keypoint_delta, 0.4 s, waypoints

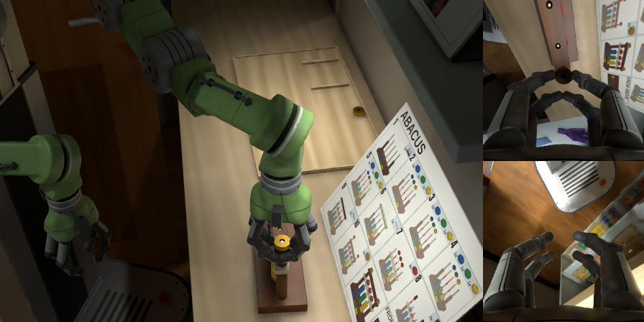R -338 940 799, 0 100 0, 69 0 72, 30, tips 18 -23 146, 18 23 147, -18 23 147, -18 -23 147. L 34 808 695, 0 100 0, 98 0 -18, 21, tips 19 18 147, 18 -19 147, -18 -8 143, -18 6 143. Base. Camera 982, -2 66 75, 100 4 0

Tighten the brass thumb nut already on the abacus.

R500500500497500497504500503t500499500i500501500m500501500r500499500 L488501509469500485529500517t500492497i500512496m500498500r500502500
